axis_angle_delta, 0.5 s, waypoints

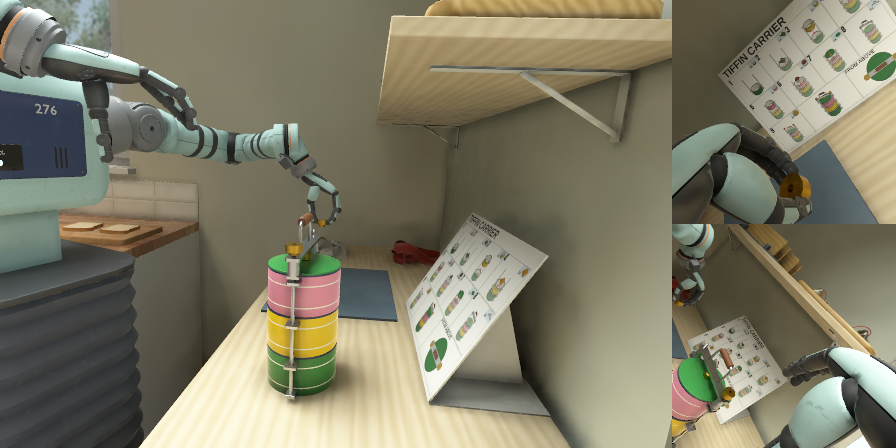R 382 -26 1267, 27 32 -91, 58 70 42, 81, tips 13 -10 103, 20 89 104, 5 90 105. L 386 442 1102, -2 -7 -100, -87 -49 5, 19, tips 13 -23 104, 20 -55 105, 6 -56 106. Base. Camera 768 -348 1259, -39 90 -19, 91 41 4

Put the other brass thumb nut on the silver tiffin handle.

right position: 0.0 0.0 0.0; rotation: 0.90 0.02 0.44 0.1; thumb: 0.0 0.0 0.0; index: 0.0 0.0 0.0; middle: 0.0 0.0 0.0
left position: 5.9 -12.5 5.1; rotation: 0.96 -0.27 -0.12 2.1; gripper: 0.5; thumb: 0.0 -1.0 -0.2; index: -0.1 0.3 -0.1; middle: -0.1 0.6 -0.2
base: 0.0 0.0 0.0
